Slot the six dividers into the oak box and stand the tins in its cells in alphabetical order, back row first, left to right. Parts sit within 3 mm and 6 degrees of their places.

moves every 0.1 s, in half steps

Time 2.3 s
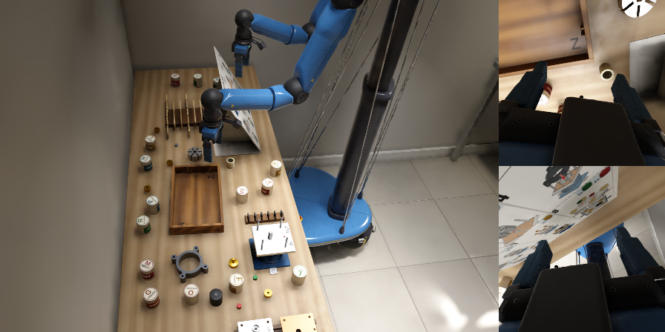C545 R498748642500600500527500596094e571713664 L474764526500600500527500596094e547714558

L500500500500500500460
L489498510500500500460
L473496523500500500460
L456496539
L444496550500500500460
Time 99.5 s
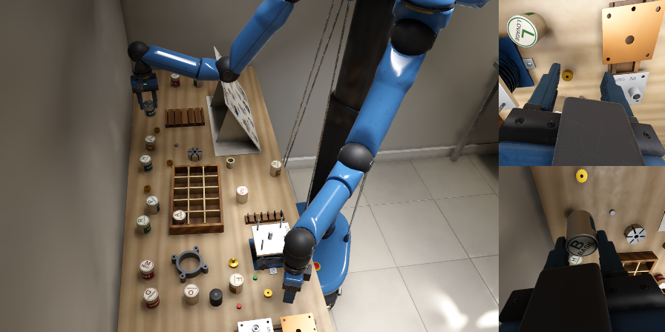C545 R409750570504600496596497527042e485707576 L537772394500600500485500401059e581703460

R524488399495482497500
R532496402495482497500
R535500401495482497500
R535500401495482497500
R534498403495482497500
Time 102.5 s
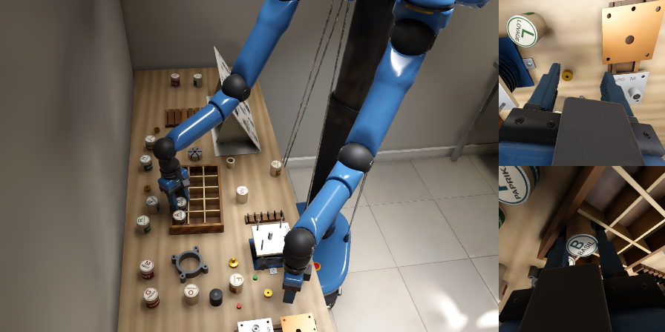C545 R449783478517598487564500577042e493702539 L537772394500600500485500401059e581703460

hold
hold
R500500500500500500517
hold
hold
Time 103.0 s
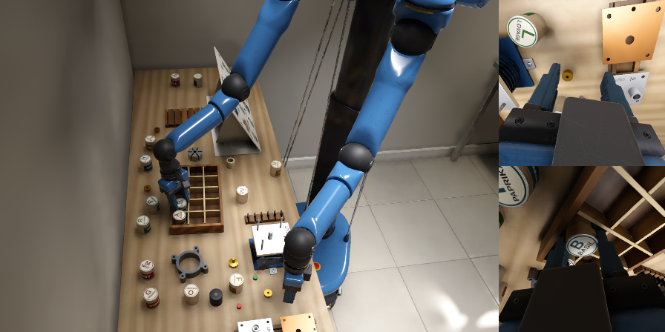C545 R449783477516598487564500577042e493701539 L537772394500600500485500401059e581703460

hold
hold
hold
R502494501
R501474503
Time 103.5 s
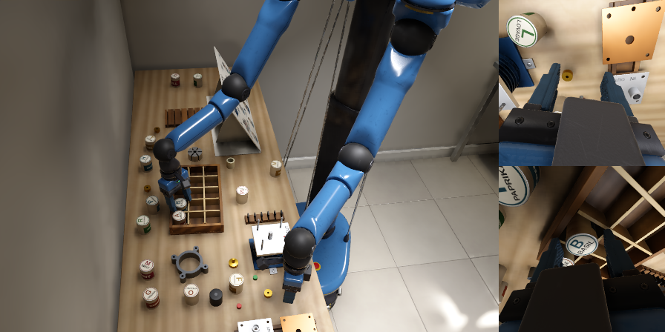C545 R449782478516598487564500577059e493702539 L537772394500600500485500401059e581703460

R502452508502506501500
R508444529507528500500
R514446552511550498500
R516454565514560497500
R516464567514564497500
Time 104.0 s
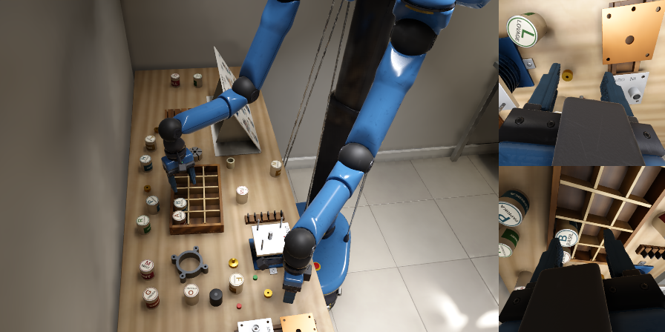C545 R451769487513599489585495553059e501710549 L537772394500600500485500401059e581703460

R515472569513566499500
R516476572513566499500
R514476578512566500500
R513476587511564502500
R513478596508556503500
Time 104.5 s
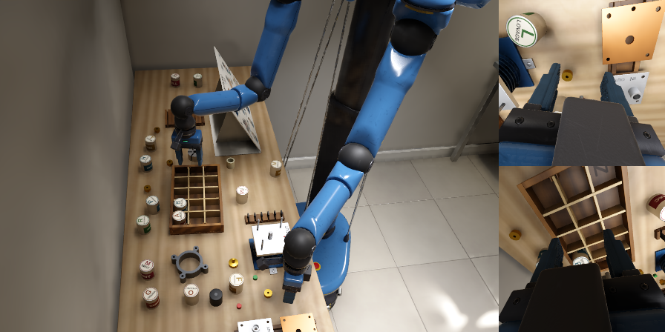C545 R456761511506600493599493487059e512717562 L537772394500600500485500401059e581703460

R509482605507548504500
R502490608504530505500
R498496608502512504500
R495500608501504503500
R491502608
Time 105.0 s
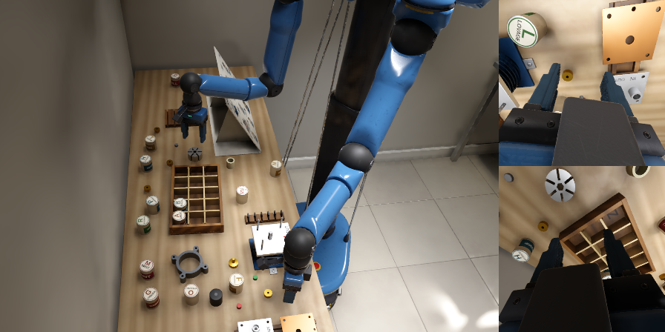C545 R456759540501600493595497468059e525720575 L537772394500600500485500401059e581703460

R489502607
R488502608
R487500610
R488500608
R488502608
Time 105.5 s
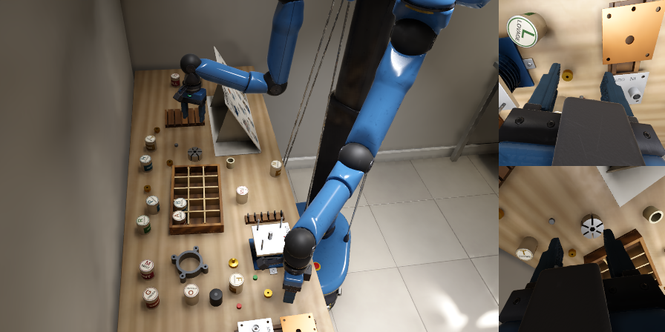C545 R452759570501600493595497468059e529720578 L537772394500600500485500401059e581703460

R488502608503500499500
R487502610504500498500
R487500610
R485500609
R486502607504500498500
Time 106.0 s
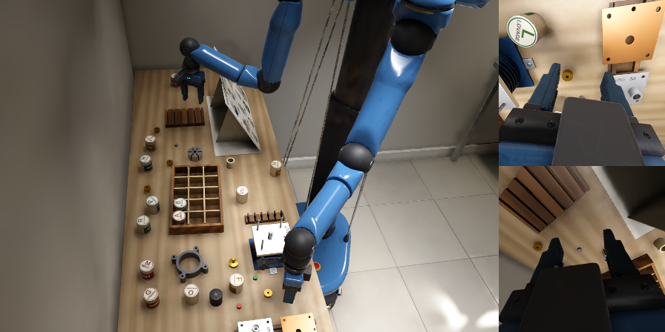C545 R449759600502600494595496468059e523720581 L537772394500600500485500401059e581703460

R488504608504502498500
R488504611503504499500
R489508610503508499500
R489512610503512499500
R492516609504516500500
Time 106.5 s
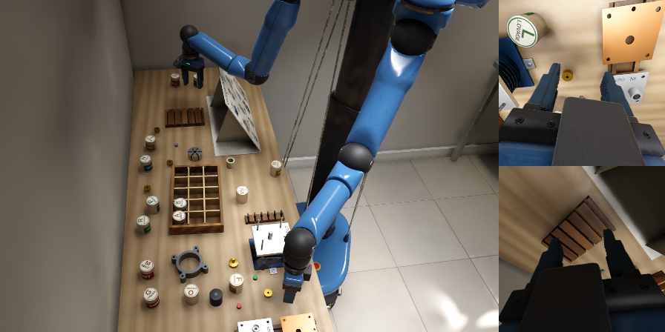C545 R446761627503600495592495462059e512717590 L537772394500600500485500401059e581703460

R493518607504518500500
R495522608504522500500
R495524608504526500500
R497528605504530500500
R500532604504532500500
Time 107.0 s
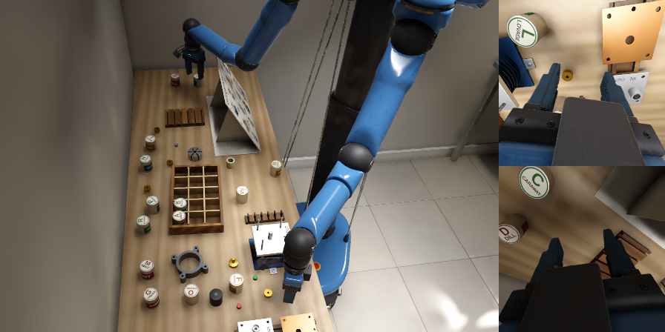C545 R445768659502600498579497439059e503711604 L537772394500600500485500401059e581703460

R501534603503534502500
R501534595505536503500
R502528575505530503500
R503520552503522502500
R500510526502512501500
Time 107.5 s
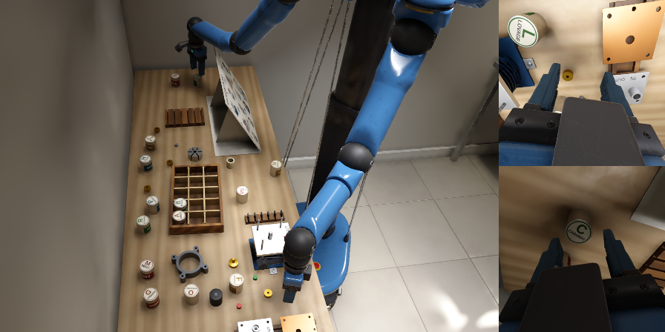C545 R445776679500600499560500420059e497702619 L537772394500600500485500401059e581703460

R499502509
hold
R500498500
R500500500
R497512501
